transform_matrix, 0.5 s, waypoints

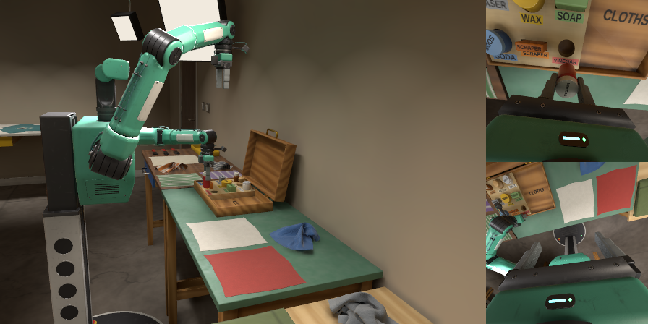R 499 -44 606, 0 0 -100, 0 -100 0, 110. L 505 290 128, -1 0 -100, 0 -100 0, 39. Base. Camera 151 -1482 648, 29 93 -24, 96 -29 3
right matrix: 1.000 0.000 -0.001 0.499 0.000 -1.000 -0.001 -0.044 -0.001 0.001 -1.000 0.606; gripper: 0.110
left matrix: 1.000 -0.002 -0.013 0.505 -0.002 -1.000 -0.003 0.290 -0.013 0.003 -1.000 0.128; gripper: 0.039
base: 0.000 0.000 0.000

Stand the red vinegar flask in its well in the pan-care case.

right matrix: 1.000 0.000 -0.002 0.499 0.000 -1.000 -0.001 -0.044 -0.002 0.001 -1.000 0.606
left matrix: 1.000 -0.002 -0.007 0.549 -0.002 -1.000 -0.001 0.299 -0.007 0.001 -1.000 0.110; gripper: 0.034
